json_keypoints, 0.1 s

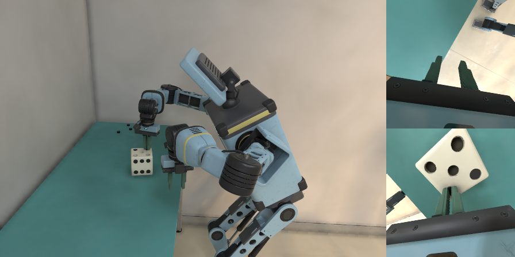R 473 -137 112, 2 1 -100, 93 -37 1, 7. L 367 256 145, 0 0 -100, -99 -11 0, 36. Base. Camera 477 1219 786, -15 -91 -39, -99 14 5
{"right": {"points": [470.9, -138.5, 232.0, 460.7, -132.6, 111.9, 485.4, -142.3, 112.2]}, "left": {"points": [367.8, 255.6, 264.9, 339.5, 252.7, 145.0, 395.1, 258.7, 144.8]}, "base": [0.0, 0.0, 0.000]}

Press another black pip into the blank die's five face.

{"right": {"points": [471.5, -138.3, 221.0, 459.9, -132.3, 100.9, 486.4, -142.6, 101.2]}, "left": {"points": [368.8, 255.3, 264.2, 340.3, 252.4, 144.4, 395.9, 258.4, 144.0]}}
